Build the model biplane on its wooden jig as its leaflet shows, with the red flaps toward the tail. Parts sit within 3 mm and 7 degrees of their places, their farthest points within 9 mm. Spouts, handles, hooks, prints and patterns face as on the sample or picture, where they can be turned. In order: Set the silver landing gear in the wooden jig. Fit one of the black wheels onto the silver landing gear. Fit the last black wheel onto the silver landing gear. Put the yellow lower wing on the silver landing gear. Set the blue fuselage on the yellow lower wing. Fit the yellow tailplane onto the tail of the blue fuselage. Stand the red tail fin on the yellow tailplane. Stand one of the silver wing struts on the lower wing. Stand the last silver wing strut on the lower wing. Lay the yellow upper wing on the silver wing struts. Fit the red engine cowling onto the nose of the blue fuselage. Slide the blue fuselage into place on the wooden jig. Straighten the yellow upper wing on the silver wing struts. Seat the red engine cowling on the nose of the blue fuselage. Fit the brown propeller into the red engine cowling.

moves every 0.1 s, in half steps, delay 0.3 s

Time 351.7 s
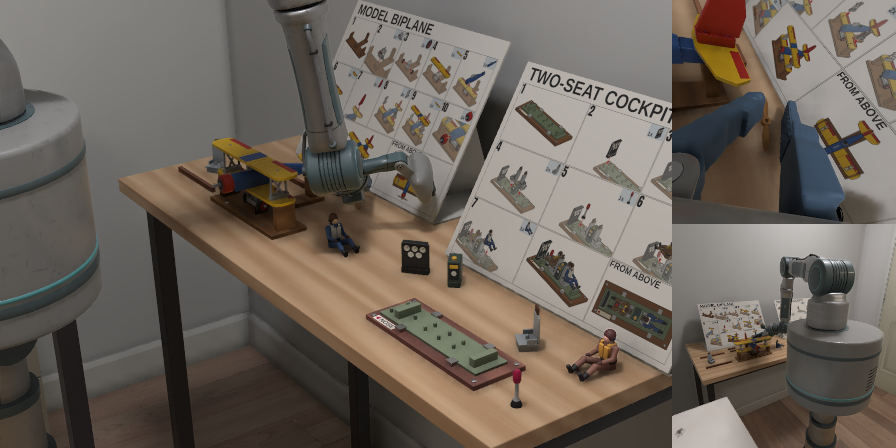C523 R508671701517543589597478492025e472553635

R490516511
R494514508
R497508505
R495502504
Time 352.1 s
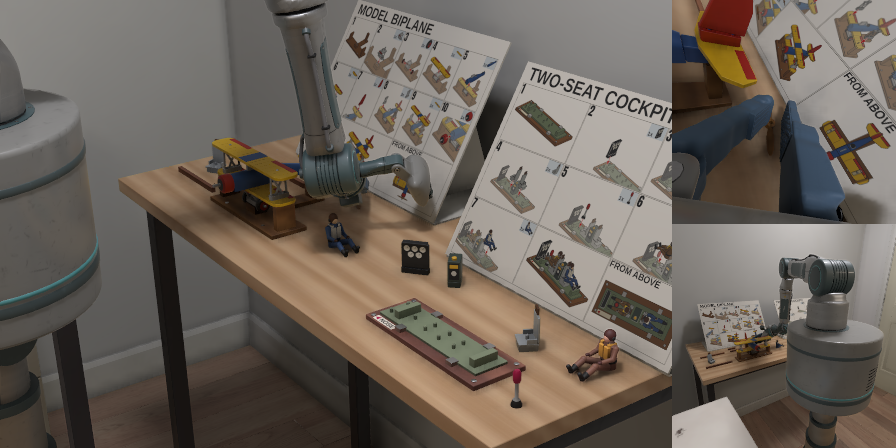C523 R507673702517543589597478493015e472554637

R495500502
R496500500
R496502500
R497500501500500500494
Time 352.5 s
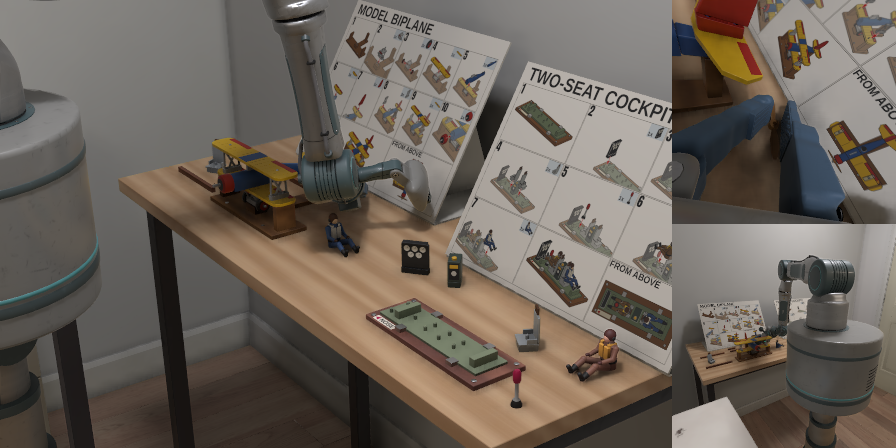C523 R507675704517543589597478492015e472557638

R497500501
hold
hold
hold
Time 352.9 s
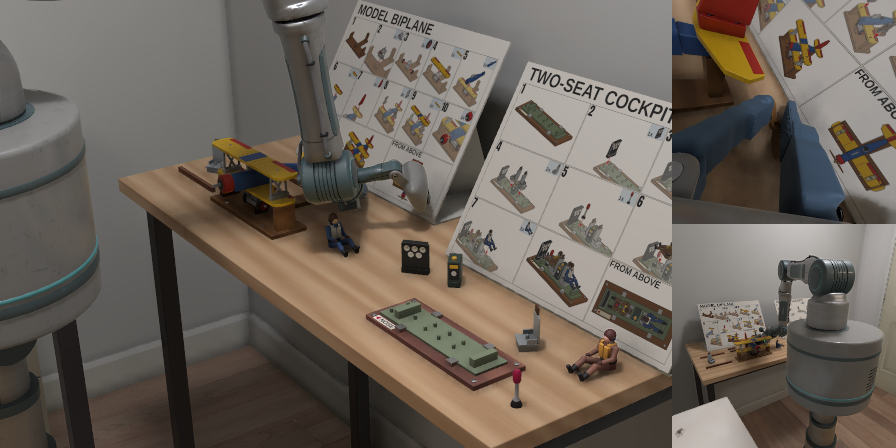C523 R506676704517543589597478492012e472557638

hold
R496496498
R497492496
R501484494
R503478490
R508474488
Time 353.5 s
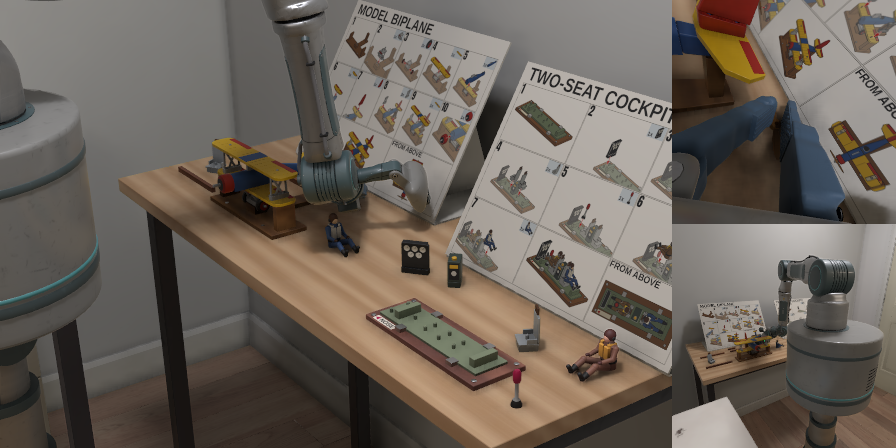C523 R506676704517543589597478492011e472557638

R514472489
R522466489
R526456489498498499500
R526440489499496493500
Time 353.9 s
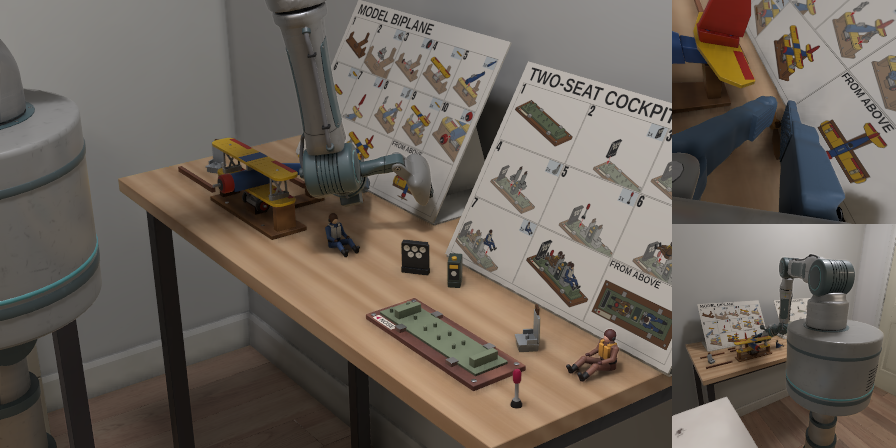C523 R507672702517543589597478492011e472554636

R520424488498492486500
R499412475496484478500
R476410458496478469500
R453430435495474461500
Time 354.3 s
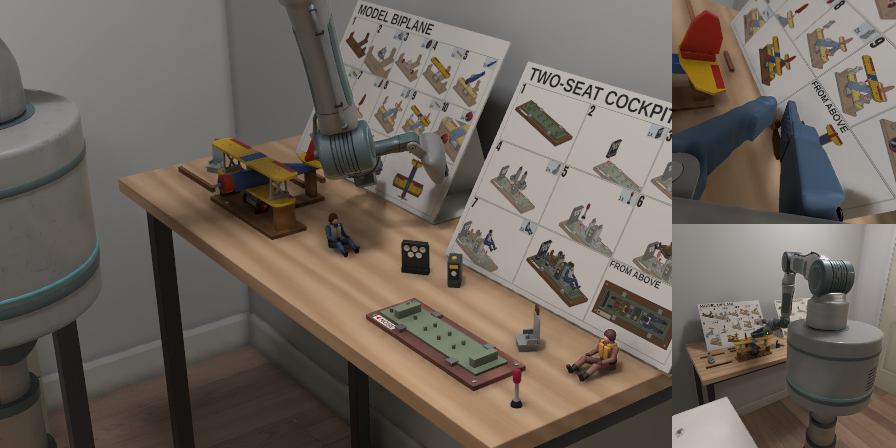C523 R514661699516543589597475494011e472547633

R439456419495470457500
R430476414495466453500
R425486418494466452500
R420494429492466451500
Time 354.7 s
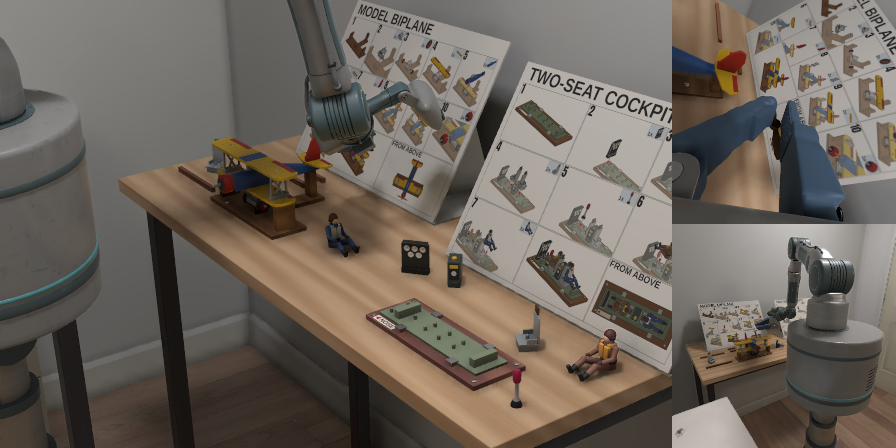C523 R509647691514543589589455508011e469530626

R415496438495464450500
R409500450494464452500
R405500462494466452500
R399500481494466452500
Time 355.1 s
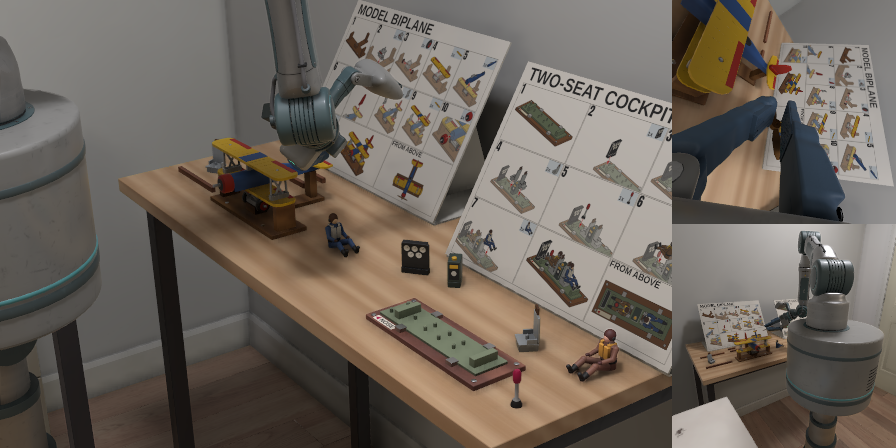C523 R492643672508545589559426532011e468523614

R395502498494466452500
R394504513492464451500
R394506522492466451500
R394512531494466452500
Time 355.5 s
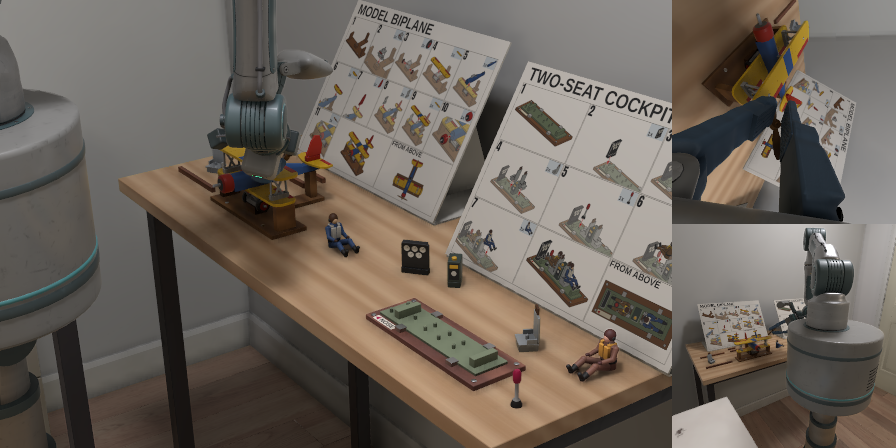C523 R473644665503547588520413546011e466519607

R395520538494468454500
R405538539494470459500
R420556533494474463500
R450566522496480473500
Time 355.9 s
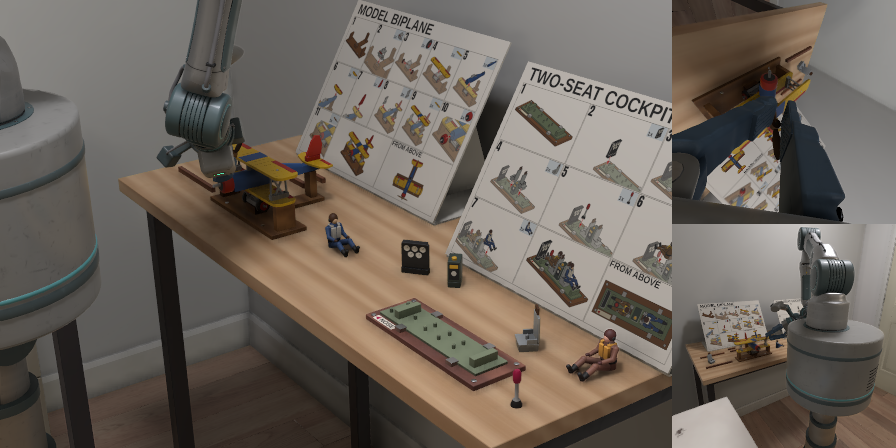C523 R451646670501552585476417551011e466519615

R480566512497486480500
R504552509499492488500
R514534512
R512516508499498497500
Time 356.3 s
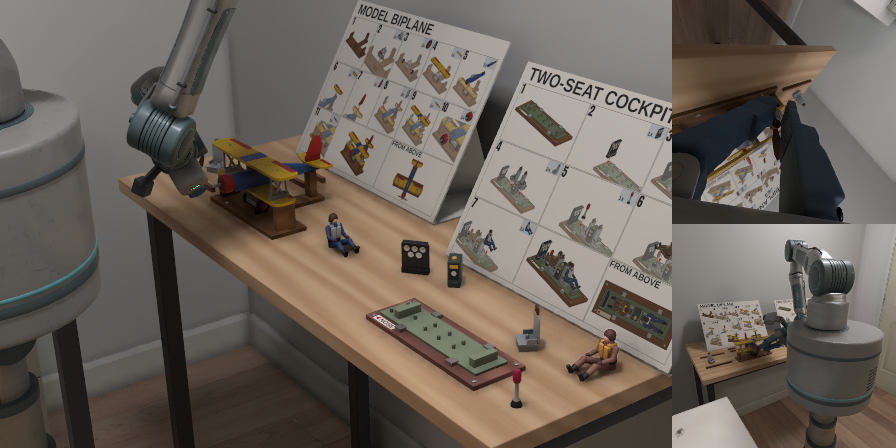C523 R438659677500555583449428547011e469533630

hold
hold
hold
R502498501500502500500
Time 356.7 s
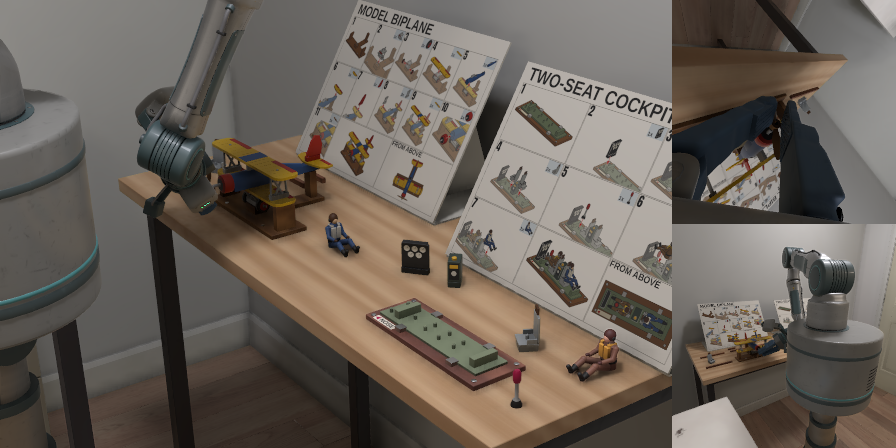C523 R440665679499555583445431546011e471541633

R503498504
R503496504500502500500
R503496504
R504498502
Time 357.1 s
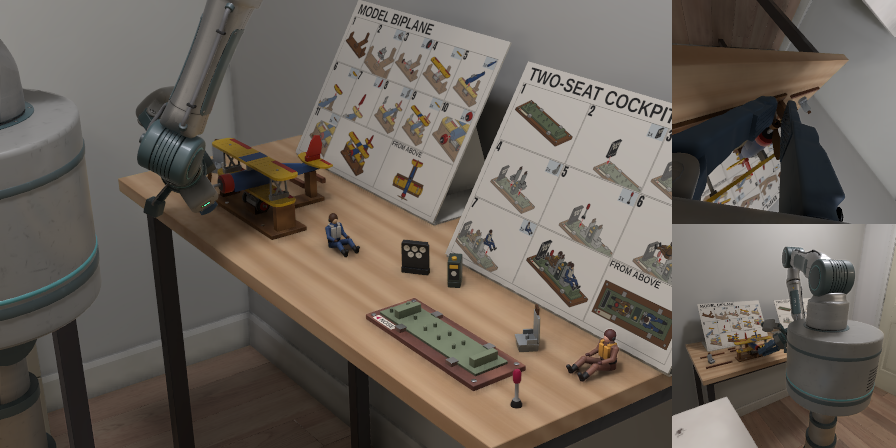C523 R441665679500556583445431546011e471541633

hold
R500498500
R499498502
R501498503
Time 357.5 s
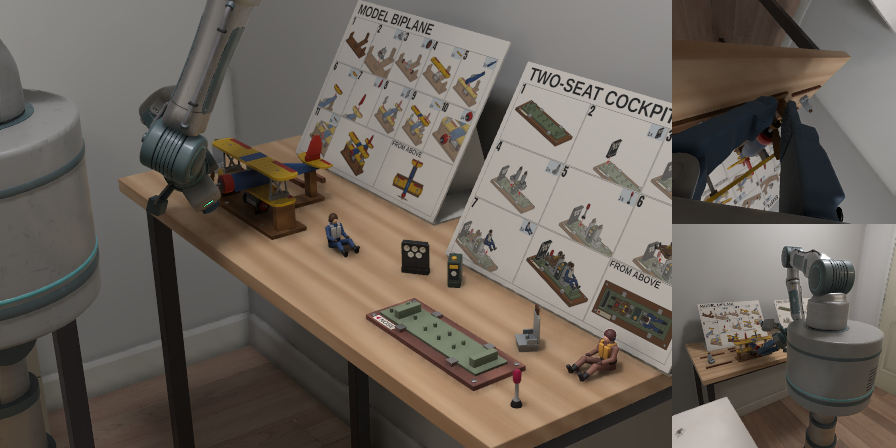C523 R442665680500556583445431547011e471541634

R501498503
hold
hold
R497496501504500502500
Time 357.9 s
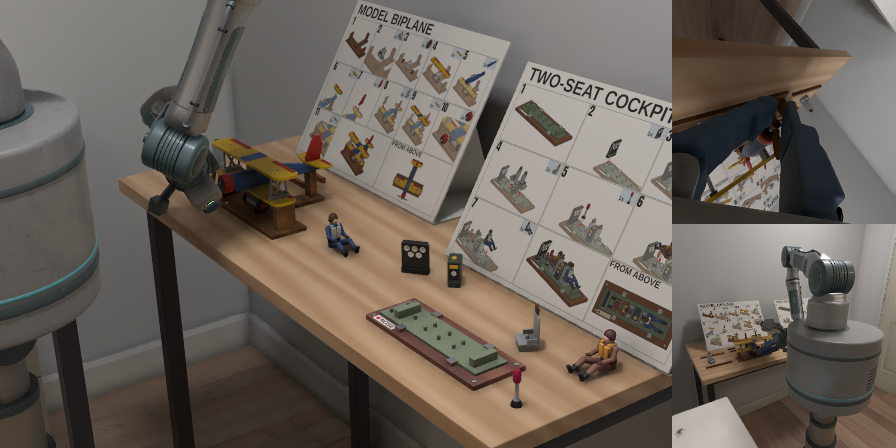C523 R442665680500556583445431547011e470540634

R497496501508500506500
R497496501512500508500
R497496501513500509500
R495496502515500510500
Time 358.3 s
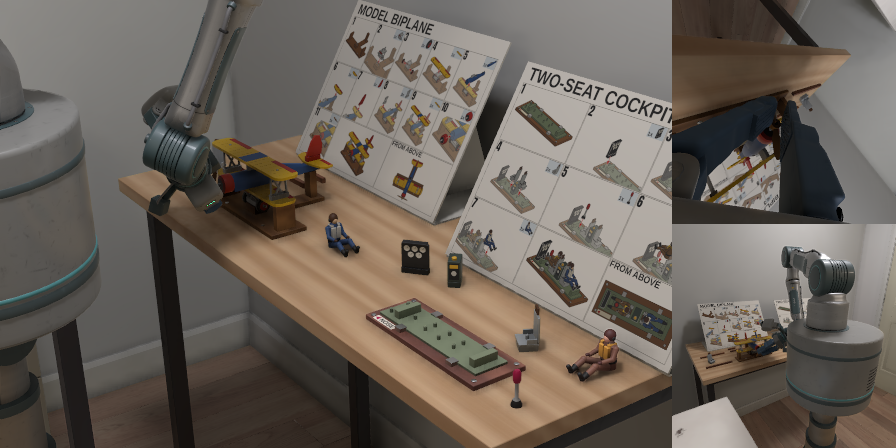C523 R442665680500554584446429546011e471541634

R496496503514500507500
R496496500509500505500
hold
hold
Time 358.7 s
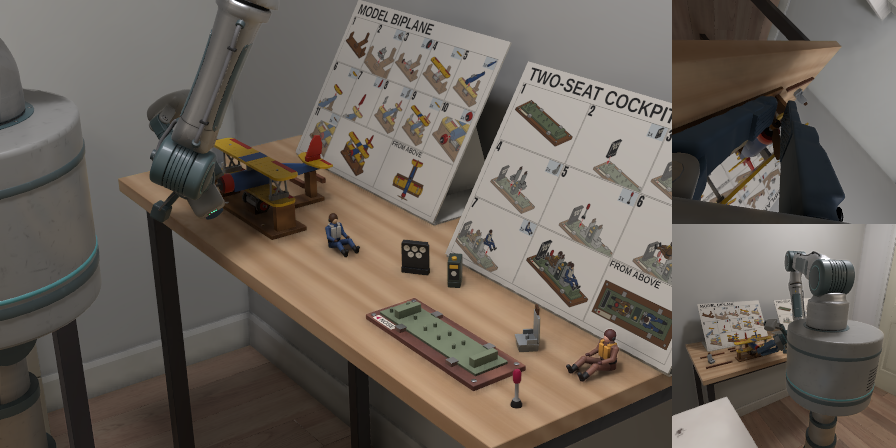C523 R442665680496545589451421538011e473545629

hold
R500498500504502500500
R500498500506502501500
R500498500508500502500
R499496502508500502500
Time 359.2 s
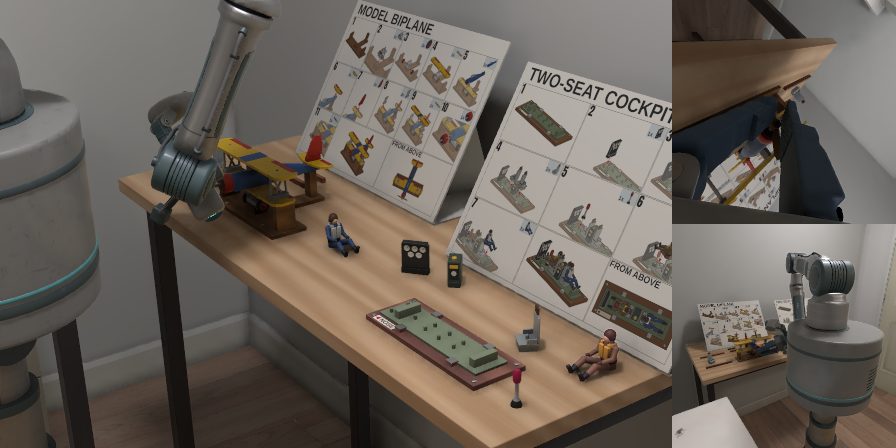C523 R442664680496543590452420536011e474548628

R499496502506500501500
R499498502504500502500
hold
hold
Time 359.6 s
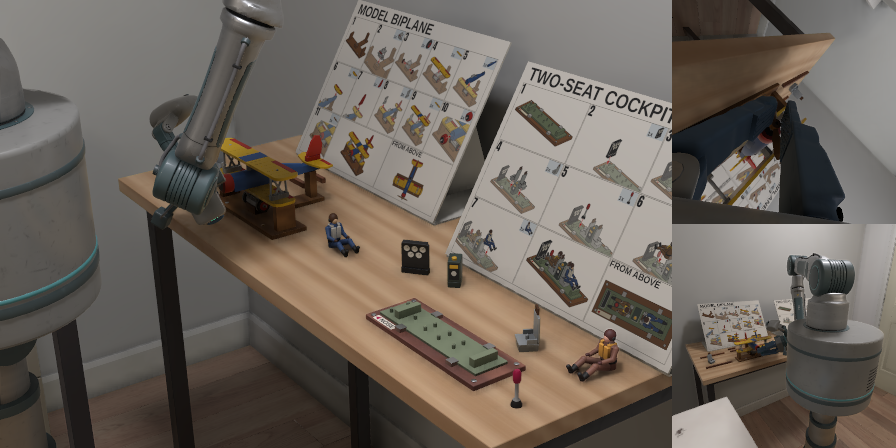C523 R443664681496539592454418532011e474551626

hold
R502498501
R503498504
R504498505
R503498504
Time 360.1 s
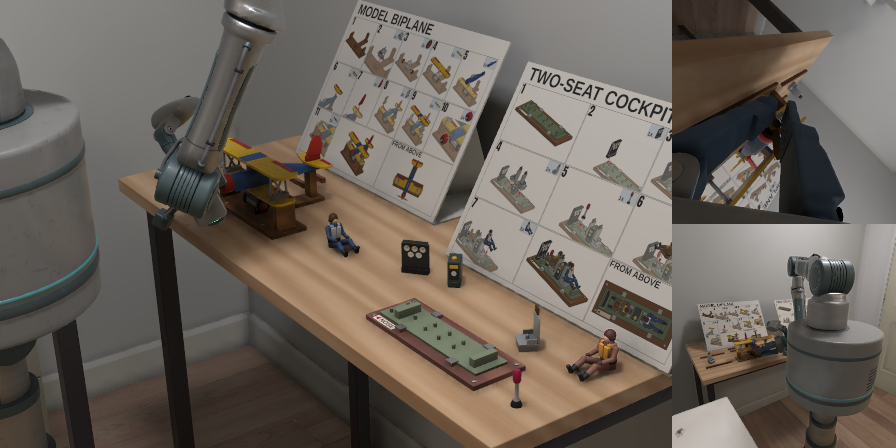C523 R443664681495536593454416530011e475552626

R504498502
R502498501
hold
hold
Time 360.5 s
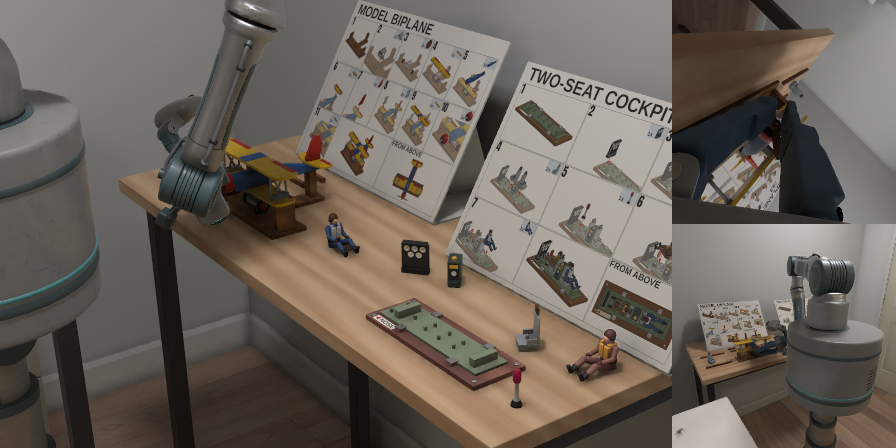C523 R444664682495536593455416531011e474551626

hold
R497498501501500498533
hold
R497498501500500500500
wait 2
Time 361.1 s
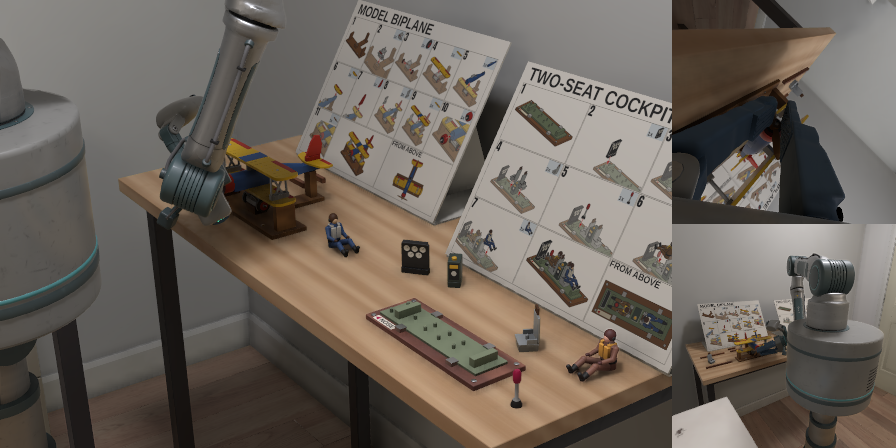C523 R445664682495536593454416530011e474551627

hold
hold
hold
R497494501
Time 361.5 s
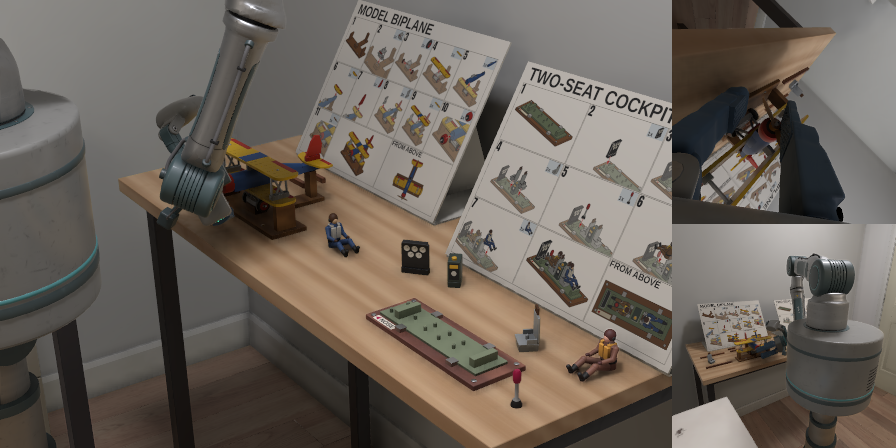C523 R445664682495536593454416530044e474551627

R496490500
R498482499
R501476498
R502470496
R503472495
R507480490
